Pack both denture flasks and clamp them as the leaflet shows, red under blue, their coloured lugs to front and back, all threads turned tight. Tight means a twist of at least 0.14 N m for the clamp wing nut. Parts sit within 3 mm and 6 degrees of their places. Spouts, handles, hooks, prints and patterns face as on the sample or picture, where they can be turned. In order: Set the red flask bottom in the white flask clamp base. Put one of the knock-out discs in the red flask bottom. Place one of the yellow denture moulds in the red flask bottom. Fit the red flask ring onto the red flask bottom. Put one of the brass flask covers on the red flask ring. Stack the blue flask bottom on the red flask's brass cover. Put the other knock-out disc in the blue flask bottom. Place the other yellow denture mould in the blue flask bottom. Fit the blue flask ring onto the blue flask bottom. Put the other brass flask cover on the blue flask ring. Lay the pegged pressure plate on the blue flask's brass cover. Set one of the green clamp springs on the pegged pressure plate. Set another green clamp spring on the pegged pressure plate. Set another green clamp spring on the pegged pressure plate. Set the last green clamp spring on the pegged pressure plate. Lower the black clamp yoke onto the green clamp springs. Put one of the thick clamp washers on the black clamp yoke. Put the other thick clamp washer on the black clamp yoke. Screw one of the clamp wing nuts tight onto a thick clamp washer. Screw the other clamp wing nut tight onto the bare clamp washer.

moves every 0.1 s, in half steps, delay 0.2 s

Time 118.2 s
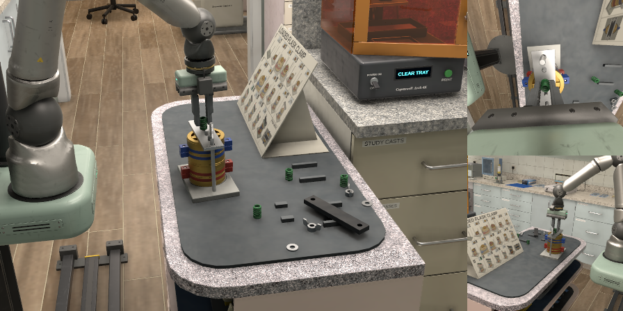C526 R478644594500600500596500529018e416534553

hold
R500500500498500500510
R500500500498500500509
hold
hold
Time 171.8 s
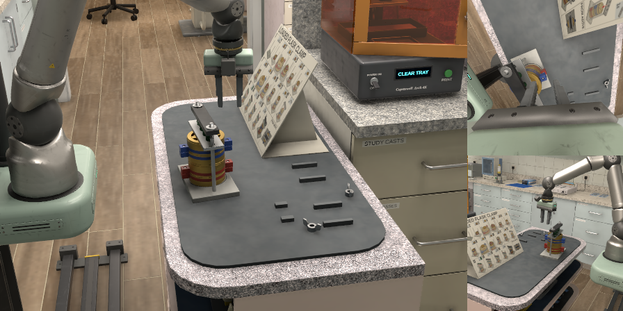C526 R499637596500600500600500501033e433541548

R590540461500488498500e571554477
R590540461500488498500e569558479
R592542459500486498500
R592542461498486498500
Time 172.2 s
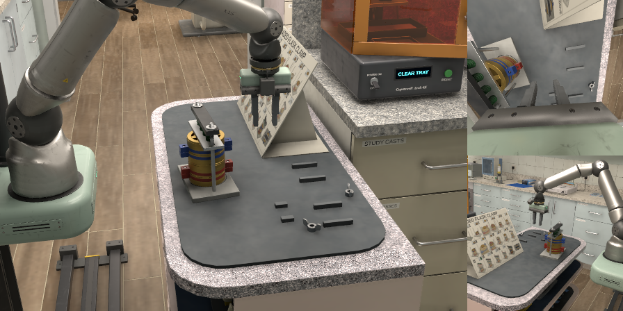C526 R520646588500600501599500511033e450554542

R592540461498488498500
R592540461500488500500
R592540459500488500500
R592542461500488498500
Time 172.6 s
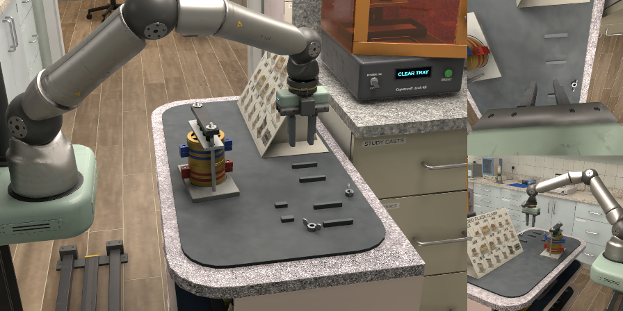C526 R540655579499600500598501521033e464569540

R585542465500488498500
R577542469500488498500
R551538480500492498500
R524530491500496498500
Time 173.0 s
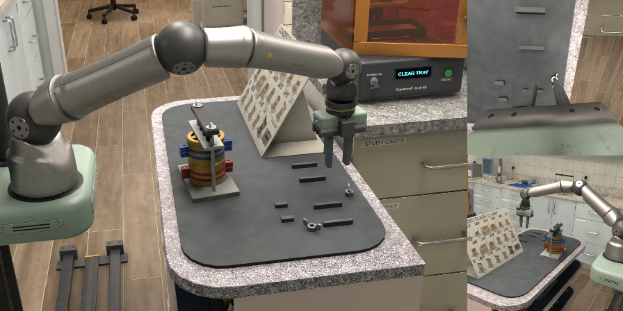C526 R559665571499600500596501530033e476587543

R510514496
R504504500
hold
hold
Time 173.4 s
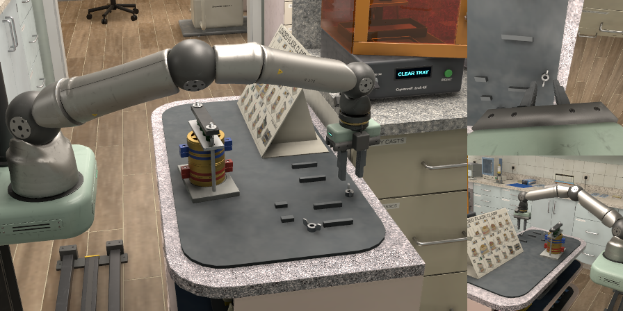C526 R563669570500600500595500531033e478592544

hold
R500510500
R500524502
R500538502
R500544500
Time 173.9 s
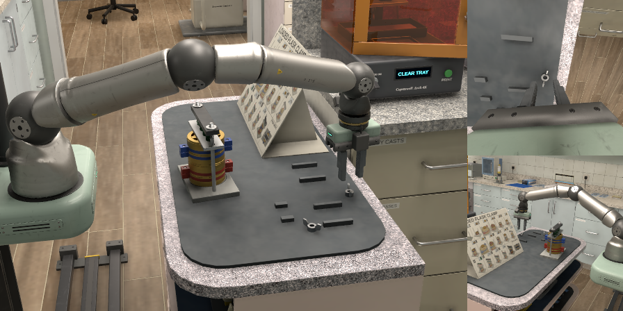C526 R562671570500600500595500531033e478593544

R500538500e506522494
R500528500500498500500
R500514500
hold
